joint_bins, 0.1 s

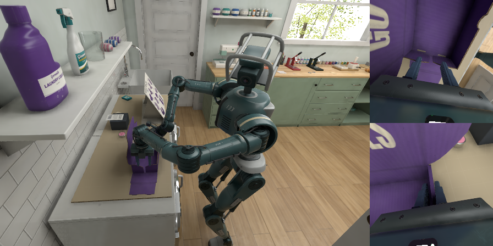R joints 95 20 -125 99 38 -65 99, 567 -105 898, 71 -12 -70, 1 -99 17, 18. L joints 87 22 -95 74 89 -83 -39, 546 105 935, 1 -1 -100, -100 1 -1, 48. Torso joints 419. Base. Camera 415 829 1671, -9 -83 -55, -100 8 4

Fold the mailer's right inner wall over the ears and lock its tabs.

126 127 128 127 127 128 128 37 128 128 128 128 128 128 128 115 128 128 128 128
